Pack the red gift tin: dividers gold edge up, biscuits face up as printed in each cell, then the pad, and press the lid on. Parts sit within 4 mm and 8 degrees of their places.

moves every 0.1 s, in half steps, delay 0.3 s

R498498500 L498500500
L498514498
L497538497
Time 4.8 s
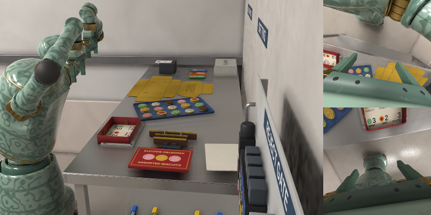C521 R410600627500600500487500401110e398576562 L413591703500600500512500599110e406573765

R500500500 L497564495
L494584493
L494594491
L494596489500500500500
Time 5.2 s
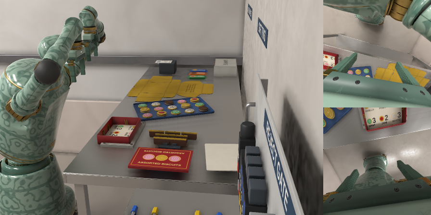C521 R410600627500600500487500401110e398576562 L413597702500600500512500599110e409575766

L494596489
L494594489
L491578488500500500500
L490552484
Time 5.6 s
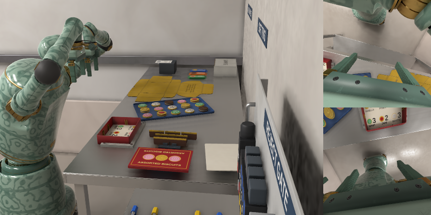C521 R410600627500600500487500401110e398576562 L411617700500600500512500599110e418587767

L491528486
L494514493
hold
L500500500
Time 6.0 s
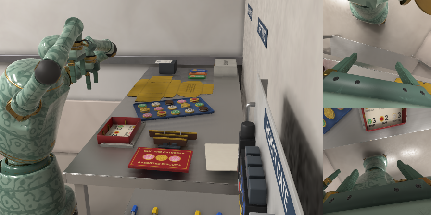C521 R410600627500600500487500401110e398576562 L410632697500600500512500599110e424595765

hold
hold
hold
hold
hold
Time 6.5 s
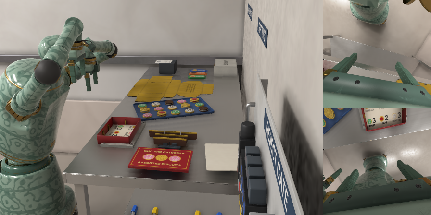C521 R410600627500600500487500401110e398576562 L410633696500600500512500599110e425596765

L498498500
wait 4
R498500500
R498500502502500502500
R497502507505502503500e499502496
R498504509507502505500e494500493
R496504511509504504500e497502495
R497504515511504506500e501506494
R498504519514506507500e501506494
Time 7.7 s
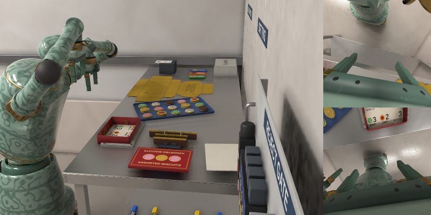C521 R410601627499600502487502401110e398576562 L410633696500600500512500599110e425596765

R497504523517508511500e498506492
R494502528519510514500e498506490
R493500532524512515500e497508488
R489496537526514517500e497508488
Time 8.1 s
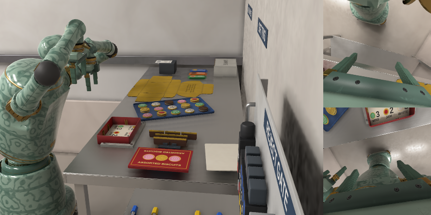C521 R410602631495599510484509402110e398577561 L409633696500600500512500599110e425596765

R488494541529518520500e497510488
R489488545532522526500e497510486
R490478549535524531500e497512484
R493468553539530537500e497512486
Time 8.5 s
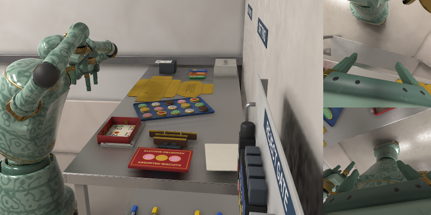C521 R409602637486595527473523406110e397578559 L409633696500600500512500599110e425596765

R498458556539534541500e497514484
R506448556541538547500e499514486
R514436554542542554500e496514482
R526428548544546562500e494514483
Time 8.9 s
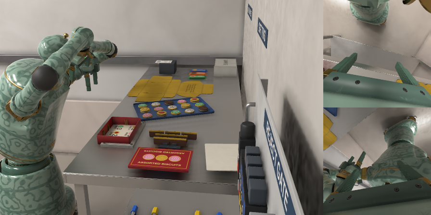C521 R407598648473580553451536421110e397580556 L409633696500600500512500599110e425597765

R539422539545548568500e491516479
R549418530544548572500e490514480
R551422520540544573500e490510484
R550430514537540576500e488508484
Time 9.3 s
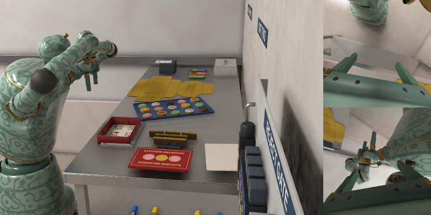C521 R410585659469548582418530452110e396583553 L409633696500600500512500599110e425596765

R544444507532534575500e487504486
R536460505527528570500e485502485
R520478506522522565500e483498487
R506496509515518562500e481494490
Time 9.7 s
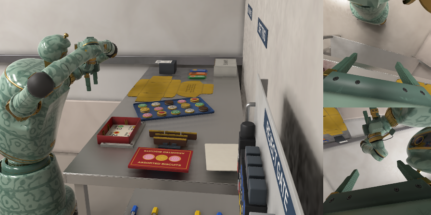C521 R421569664484508598402489485110e394584550 L409633696500600500512500599110e425596765

R498512511509516560500e482492494
R492526512502516559500e481488496
R496542511498516560500e481488496
R507554505495520562500e481488496
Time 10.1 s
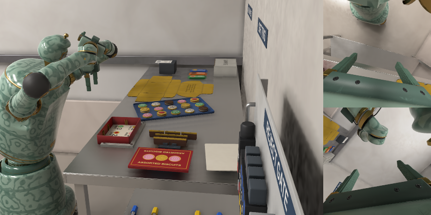C521 R427564665503488599417444496110e391584548 L409633696500600500512500599110e425596765

R531562491489530566500e483492496
R564566472486542570500e485492495
R603564447487554574500e491496496
R628558420489562572500e500504498
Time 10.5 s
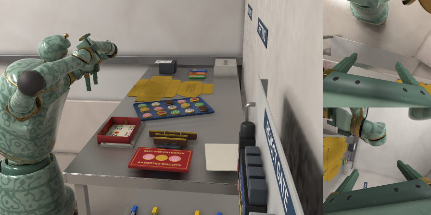C521 R427573667521493598450414504110e387582547 L409633696500600500512500599110e425597765

R637548395492566567500e505510497
R633540376495568564500e509512496
R620538362499570562500e509512496
R602540356500568557500e512512499
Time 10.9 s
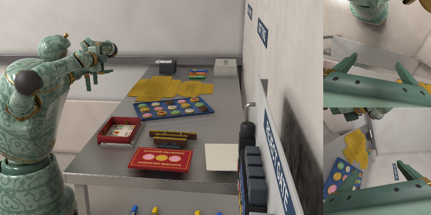C521 R446587656551520583505402520110e385582546 L409633696500600500512500599110e425597765

R581542352500564555500e510510500
R559544353501562555500e510510500
R537542357501560553500e512514499
R520542365500554549500e512514499
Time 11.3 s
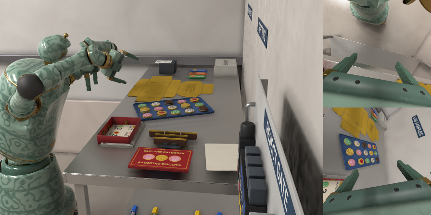C521 R471596628569549553555417506110e387585545 L409633696500600500512500599110e425596765

R507542372502550547500e508512498
R495538378501548545500e510512500
R486534386499544541500e510512500
R480530396498538539500e510514500
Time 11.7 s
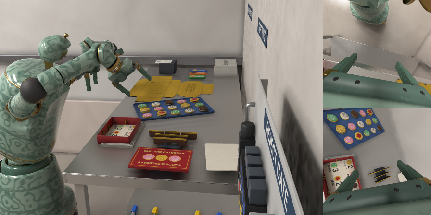C521 R479606598561575526579444476110e390588545 L410633696500600500512500599110e425596765

R473528403500536537500e508510500
R473526410499532533500e508510500
R472520418498528529500e508510500
R470518427498526527500e508510500
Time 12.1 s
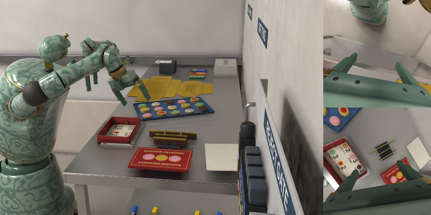C521 R476614574540591511581470450110e391591544 L409633696500600500512500599110e425596765

R471516433497522523500e504508499
R473514440496518521500e506508501
R474510446496516517500e508506500
R478510454497514515500e502506500
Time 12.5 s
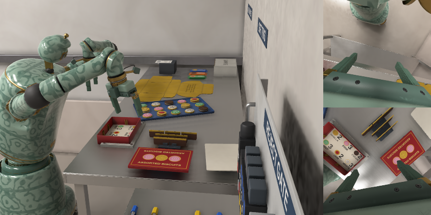C521 R470619557520598505574488434110e393593544 L409633696500600500512500599110e425596765

R479508459499512513500e504506499
R483506467498510511500e506506501
R486504474498508509500e504504501
R488502482497506507500
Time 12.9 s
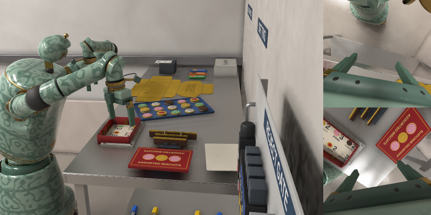C521 R465622546507600502567496426110e393594543 L410633696500600500512500599110e425596765

R491502488
R496500493
hold
hold
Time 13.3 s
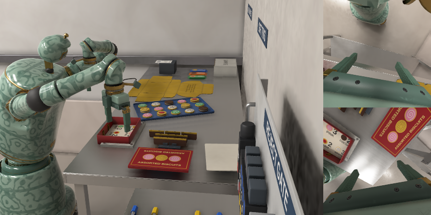C521 R461623540501600500562500422110e394595544 L409633696500600500512500599110e425596765

hold
hold
R498498500
hold
R496498501
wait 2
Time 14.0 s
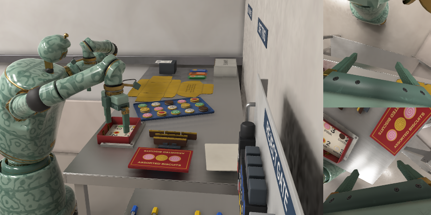C521 R461623539500600500562500421110e394595543 L409633696500600500512500599110e425596765

hold
R498492500 L496494501
R496478501e499480506 L496482501e496486499
R494460501e497462513 L494464501500500498500e486468501
R492446502500500498500e496448517 L494452501e476450503
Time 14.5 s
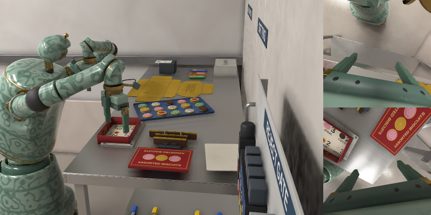C521 R461623539500600500562500421110e394595543 L409633696500600500512500599110e425596765

R496442501e499446523 L494444501e472444504
R500438500e504444530 L498438500e472440504
R500442500e506448529 L500442500e474444503
R498450500e505454525 L500450500e476450503
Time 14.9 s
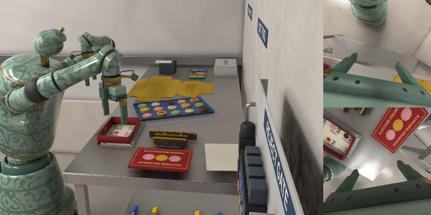C521 R460614539501600500562499421110e393588546 L408625696501600500512500599110e422590765

R500456500e506458527 L500454500e478452503
R502458500e509460531 L500456500e478452503
R502460502e511462534 L500458500e478452505
R502468502e513468534 L502466500500500500500e482456502
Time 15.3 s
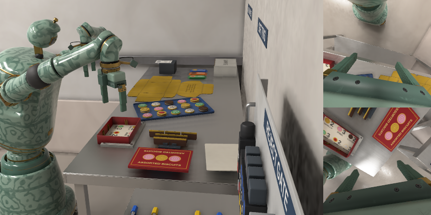C521 R460602539501600500562500421110e394577552 L409613696501600500512500599110e416578766

R504482499e513478530 L502480500e488470501
R504498499500500502500e510494518 L502494500500500502500e496488501
R502502500
hold
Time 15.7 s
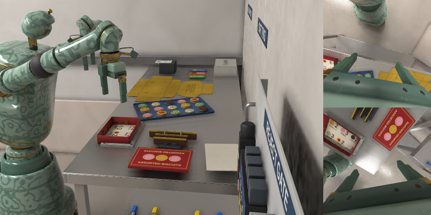C521 R460595539501600500562500421110e396569559 L409605696501600500512500599110e412568767

hold
hold
hold
B502499498
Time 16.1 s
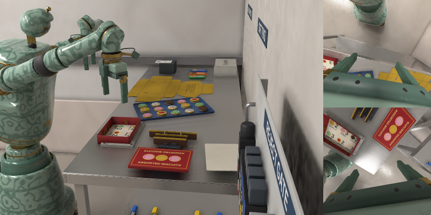C521 R461595539499600501562501421110e398568562 L410605696500600500512500599110e412567767

B504499495
B506498491
B508497488
B511496486
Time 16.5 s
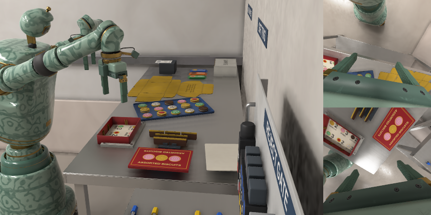C521 R461595538500600500562500421110e398568562 L410605696500600500513500599110e412567766

B513496484
B514495481
B516495478
B518494476
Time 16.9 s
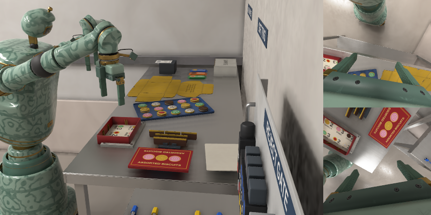C521 R460595531500600500559500419110e398568557 L414605690500600500516500599110e418567762

B519493475
B520493474
B520493472
B521492471
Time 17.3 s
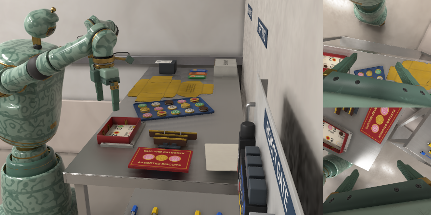C521 R457595519500600500553500415110e397568549 L423605681500600500523500597110e430567752

B522492471
B522492471
B522492471
B521493471
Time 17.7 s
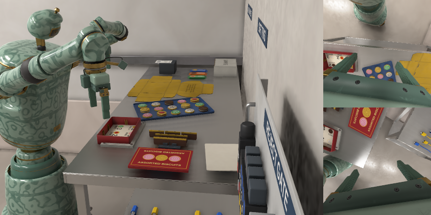C521 R452595503500600500546500411110e396568539 L432605667500600500531500595110e445567738

B521493472
B520493473
B519493475
B517494477
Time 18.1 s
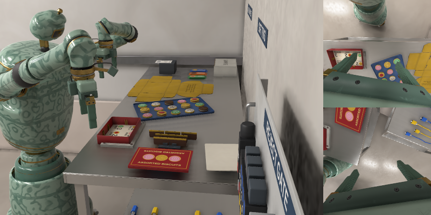C521 R447595489500600501539501408110e393568528 L439605654500600500538500592110e460567722

B516494479
B514495481
B513496483
B511497486
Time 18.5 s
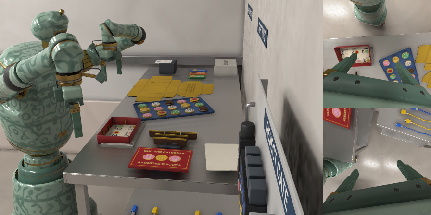C521 R441595474500600501531501405110e390568518 L446605640500600500546500589110e471567707

B508497489
B506498492
B504499495
hold
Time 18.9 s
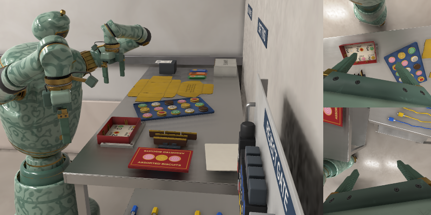C521 R436595466500600501527501404110e387568512 L449605631500600500550500587110e478567696

hold
hold
hold
hold
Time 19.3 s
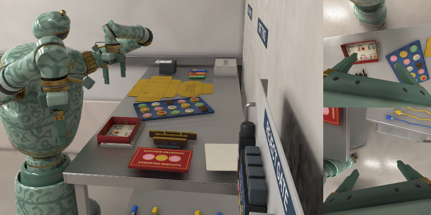C521 R435595464500600501526501403110e387568510 L450605629500600500551500586110e480567693

L517512486500498500460
L538526469500494500460
L558540455500490500460
L570546444500490500460
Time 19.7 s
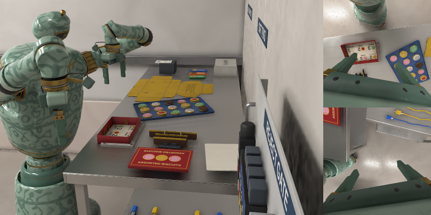C521 R435595464500600501526501403110e387568510 L451605629500600500551500586110e480567693

L573550441498490500460
L575550441498488498482
L575550441498488498500
L575550439500490498500
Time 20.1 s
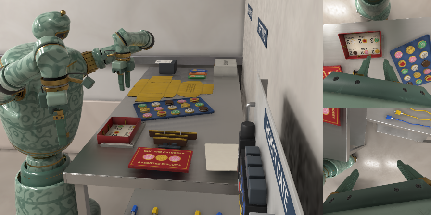C521 R435595464500600500526500403110e387568510 L463614619499600501545500589025e482571688

L575550439500490498500
L577550439498488498500
L577550439497488497500
L577550439497488497500
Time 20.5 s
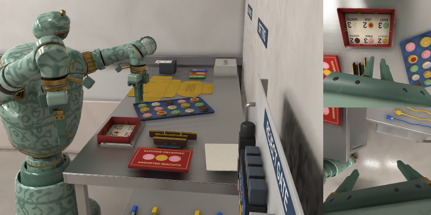C521 R435595464500600500526500403110e387568510 L479626606499600501537499593018e485576679

L577546439498488498500
L575538441498490498500
L563524450498492498500
L545510462498494498500
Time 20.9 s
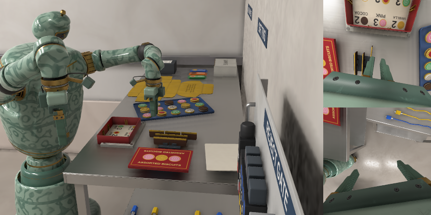C521 R435595464500600500526500403110e387568510 L495637593499600501529500596018e485581667

L526504478
L509504492
L500502498500500498500
hold
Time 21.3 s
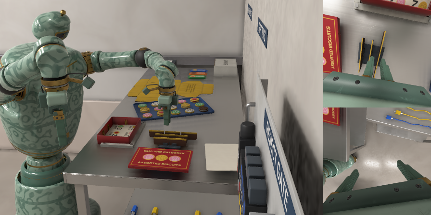C521 R435595464500600500526500403110e387568510 L507642584499600500524500597018e482585653

hold
hold
L500512508500498500500
L501528516
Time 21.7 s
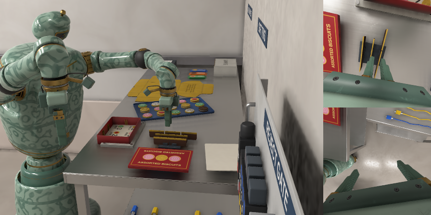C521 R435595464500600501526501403110e387568510 L508642584499600500524500597018e482585652

L501540516500498500500
L503540512
L499536506
L500526502
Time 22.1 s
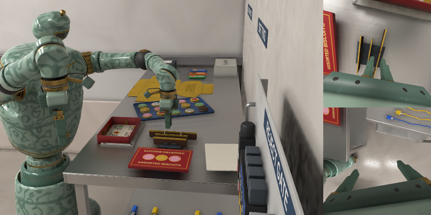C521 R435595464500600501526501403110e387568510 L508646586499600500523500597018e483587653

L500516500
hold
hold
hold
